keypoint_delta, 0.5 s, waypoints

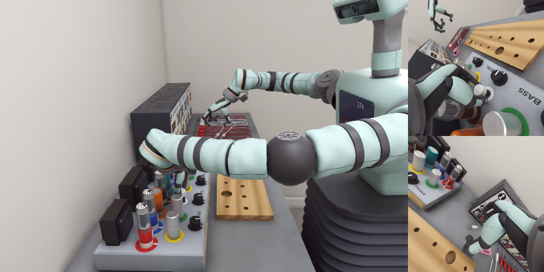R 40 313 950, -1 100 0, -100 -1 4, 33, tips 12 8 92, 12 71 93, 6 36 62. L -77 401 636, 0 100 0, -21 0 -98, 19, tips 12 -18 105, 13 -62 106, 5 -37 56. Base. Camera 494, -1 35 94, 100 3 0

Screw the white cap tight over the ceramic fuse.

R500500500495500501504500500t500501500i500500500m500500500 L499500502519500492483501501t500501500i500501500m500500505 B500500500
